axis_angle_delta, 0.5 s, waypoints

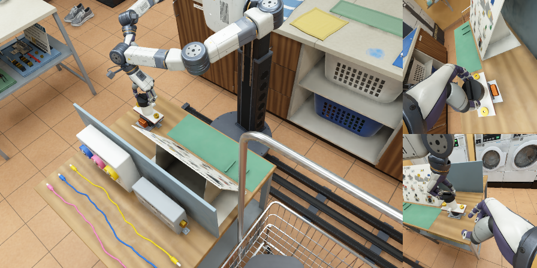R 461 -217 182, -10 70 -71, 99 14 0, 22, tips 15 21 124, 15 72 125, 7 44 74, -10 41 66, -22 39 60. L 571 -32 150, 12 -11 -99, 37 -92 14, 53, tips 16 -10 124, 24 -77 126, 6 -78 125, -10 -43 56, -22 -41 51. Base. Camera 958 924 1146, -35 -50 -79, -75 66 -8

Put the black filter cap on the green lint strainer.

right position: 0.0 0.0 0.0; gripper: 2.2; thumb: 0.0 0.0 0.0; index: 0.0 0.0 0.0; middle: 0.0 0.0 0.0; ring: 0.0 0.0 0.0; little: 0.0 0.0 0.0
left position: -0.2 0.1 -0.6; rotation: 0.59 -0.40 -0.70 0.7; gripper: 3.8; thumb: 0.2 -1.9 -0.2; index: -0.1 0.9 -0.2; middle: 0.0 1.0 -0.2; ring: 0.0 0.1 0.0; little: 0.1 0.1 0.1
base: 0.0 0.0 0.0
